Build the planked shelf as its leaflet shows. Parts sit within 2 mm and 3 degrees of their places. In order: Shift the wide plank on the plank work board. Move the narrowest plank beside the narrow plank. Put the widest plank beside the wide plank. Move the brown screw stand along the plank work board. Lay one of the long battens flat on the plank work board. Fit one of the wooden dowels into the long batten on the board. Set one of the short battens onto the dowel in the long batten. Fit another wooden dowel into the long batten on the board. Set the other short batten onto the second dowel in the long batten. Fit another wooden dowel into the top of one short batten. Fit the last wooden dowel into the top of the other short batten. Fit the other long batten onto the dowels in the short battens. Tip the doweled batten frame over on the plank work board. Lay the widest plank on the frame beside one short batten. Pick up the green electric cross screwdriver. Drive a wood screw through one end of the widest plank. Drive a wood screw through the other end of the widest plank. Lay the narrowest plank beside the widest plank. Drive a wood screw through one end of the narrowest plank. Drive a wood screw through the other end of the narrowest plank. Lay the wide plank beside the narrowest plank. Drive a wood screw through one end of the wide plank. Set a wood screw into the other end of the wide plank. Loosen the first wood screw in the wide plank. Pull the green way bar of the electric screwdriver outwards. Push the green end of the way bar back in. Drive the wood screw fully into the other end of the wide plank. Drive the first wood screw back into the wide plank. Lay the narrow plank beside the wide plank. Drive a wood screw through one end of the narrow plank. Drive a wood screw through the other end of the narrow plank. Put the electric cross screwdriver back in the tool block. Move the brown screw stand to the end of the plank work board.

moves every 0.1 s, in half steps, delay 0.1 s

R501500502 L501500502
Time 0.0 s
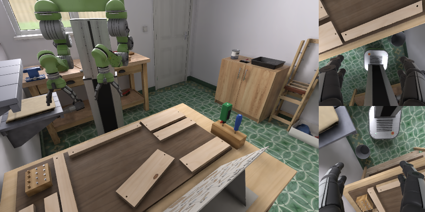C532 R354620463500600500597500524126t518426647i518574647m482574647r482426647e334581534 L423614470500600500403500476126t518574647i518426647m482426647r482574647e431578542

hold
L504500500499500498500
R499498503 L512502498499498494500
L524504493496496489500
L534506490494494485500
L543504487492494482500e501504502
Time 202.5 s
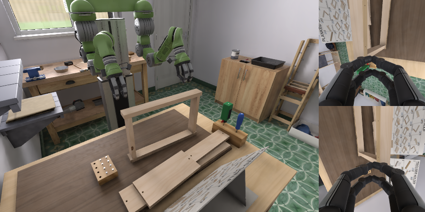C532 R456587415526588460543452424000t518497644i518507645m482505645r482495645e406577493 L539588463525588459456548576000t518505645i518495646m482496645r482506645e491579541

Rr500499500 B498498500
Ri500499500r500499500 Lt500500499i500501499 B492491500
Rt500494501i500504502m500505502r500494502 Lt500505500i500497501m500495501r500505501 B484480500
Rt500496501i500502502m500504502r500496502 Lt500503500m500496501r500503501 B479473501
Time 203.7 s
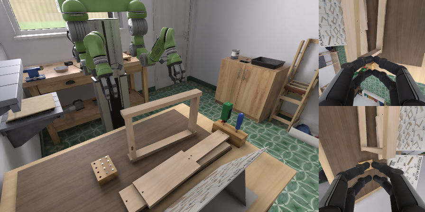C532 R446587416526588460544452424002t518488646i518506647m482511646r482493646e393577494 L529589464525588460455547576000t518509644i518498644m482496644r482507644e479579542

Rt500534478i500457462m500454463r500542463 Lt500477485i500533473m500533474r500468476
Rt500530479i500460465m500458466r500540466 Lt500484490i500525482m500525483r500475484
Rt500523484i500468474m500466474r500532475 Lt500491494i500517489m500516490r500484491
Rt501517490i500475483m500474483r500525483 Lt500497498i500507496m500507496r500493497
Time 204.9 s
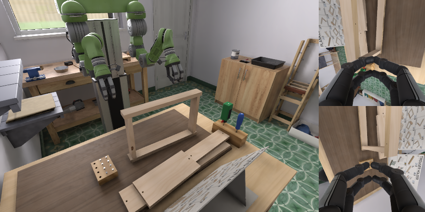C532 R443590416526588460544452424000t518490644i518503643m482506644r482494643e393579494 L526590464525588459456548576000t518508642i518499642m482497642r482506641e478582542

R499552503t500529478i500462464m500461464r500539465e498550501 L499552503t500488492i500519487m500519487r500481488e499550503
R498548504t500523484i500469474m500468474r500532475e500550500 L498548504t500494497i500511494m500511494r500490495e500550500
R497544502t500517489i500476482m500475482r500525482e502548499 L497544502t500501500i500501500m500501499r500499500e502548499
R498546501t500510493i500484489m500483489r500517489e502548499 L498546501t500506502i500493503m500494503r500507503e502548499
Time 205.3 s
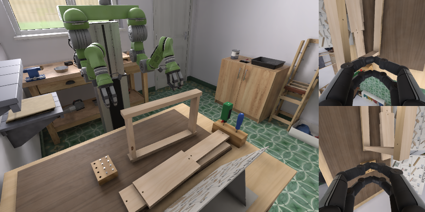C532 R443601416526588460544452424000t518492642i518501642m482505642r482496642e392590495 L526601464525588459456548576000t518509642i518499642m482496642r482506642e478592543

R498544501t500504497i500493496m500492495r500508495e502546499 L498544501i500493503e502544499
R499542503t500497500i500502501m500501500r500498500e502544499 L499542503t500499499i500502498m500503498r500498498e502544499
R499542503t500494502i500508504m500506503r500493503e502544499 L499542503t500479489i500527481m500528481r500472482e502544499
R499536503e502540496 L499536503t500466477i500543460m500543461r500456463e502540496
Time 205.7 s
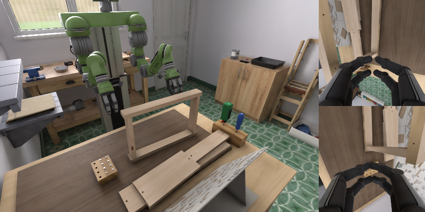C532 R443610416526588460544452424000t518490642i518502642m482506642r482494642e392599495 L526611464525588459456548576004t518514644i518494644m482492644r482511644e478602543

R499524503t500508497i500490495m500489495r500511495e502530496 L498522501t500469476i500539460m500540461r500459462e504530495
Rt500526485i500466474m500466475r500535476 Lt500475482i500533470m500534471r500465472
R498500501t500536474i500455455m500455456r500546457 Lt500481487i500527479m500527479r500472480
Rt500528480i500463465m500461465r500539466 Lt500487492i500520486m500520486r500480487
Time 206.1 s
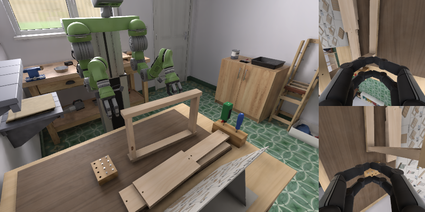C532 R443615416526588460544452424000t518491642i518502642m482505642r482495642e393605494 L526616464525588459456548576000t518508641i518499640m482497640r482506640e478608542

Rt500522485i500469474m500468475r500532475 Lt500494496i500512493m500512493r500488493
Rt500516490i500476483m500475483r500524483 L499500503t500499500i500503499m500504499r500496499
Rt500509495i500484490m500483490r500516490 Lt500505502i500494504m500495503r500505503
Rt500503498i500492496m500492496r500508496 Lt500506503i500492505m500493504r500507504
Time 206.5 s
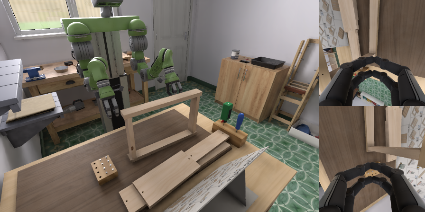C532 R443615416526588460544452424000t518492641i518502641m482505641r482495641e393605494 L526616464525588459456548576000t518511642i518499641m482495642r482507641e478607542

Rt500497502i500502502m500501501r500499501 Lt500504502
Rt500493503i500508504m500507503r500493503 Lt500487494i500517490m500517490r500483491
Lt500470483i500538469m500538471r500461472
Rt500505498i500494497m500493497r500507497 Lt500465474i500544455m500544457r500456458
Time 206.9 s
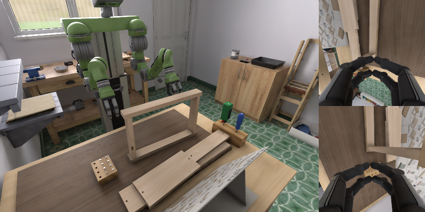C532 R443615416526588460544452424004t518486644i518506644m482509643r482491643e393605494 L526616464525588459456548576000t518510642i518499642m482496641r482507642e478608542

Rt500524487i500469478m500469480r500531480 Lt500473481i500536467m500536468r500463469
Rt500536475i500455458m500455460r500545460 Lt500479487i500530476m500529478r500470478
Rt500530478i500462463m500460464r500540464 Lt500485491i500523483m500522485r500478485
Rt500523484i500468473m500467473r500533474 Lt500492496i500515491m500514492r500486492
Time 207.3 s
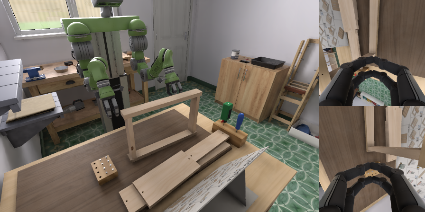C532 R443615416526588460544452424000t518493641i518502641m482505641r482496641e393605494 L526616464525588459456548576000t518508641i518499641m482497640r482506641e478608542

Rt500517489i500474481m500473481r500525482 Lt500498499i500506497m500505498r500494498
Rt500510494i500482489m500481489r500518489 Lt500505502i500497502m500496502r500503502
Rt500504498i500490495m500490495r500509495 Lt500507503i500493504m500493504r500507504
Rt500498501i500500501m500499500r500501500 Lt500505502r500506503
Rt500493502i500508504m500507503r500493503 Lt500495498i500507497m500507497r500493497
